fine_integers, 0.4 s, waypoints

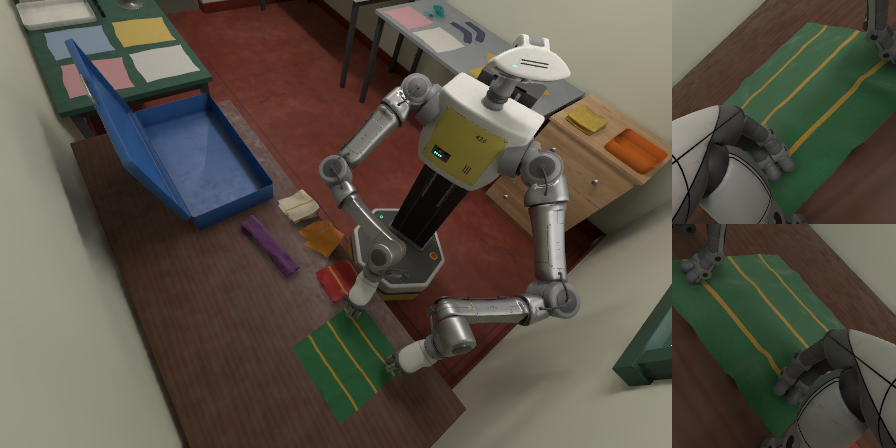R 662 58 799, -10 -1 -99, 99 10 -10, 42, tips 14 22 134, 26 80 135, 7 80 135, -11 43 71. L 709 258 799, -9 4 -99, -91 40 10, 42, tips 14 -22 134, 26 -79 135, 7 -80 135, -11 -43 71. Base. Camera 1036 93 1776, -48 -25 -84, -64 76 14
66170,5817,79902,-20563,-22832,1152,4217,1382,2170,13421,2582,8012,13536,686,8003,13531,-1062,4319,7111,70862,25755,79874,16809,-25870,-1326,4171,1385,-2173,13392,2556,-7945,13496,680,-7984,13531,-1089,-4328,7149,0,0,0

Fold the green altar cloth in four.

62997,6647,79816,-20490,-22829,1131,4203,1411,2153,13425,2601,7988,13549,686,7903,13532,-1064,4318,7121,67690,26571,79754,16800,-25879,-1343,4187,1350,-2270,13387,2545,-7939,13511,681,-8004,13565,-1087,-4328,7159,85,33,-4
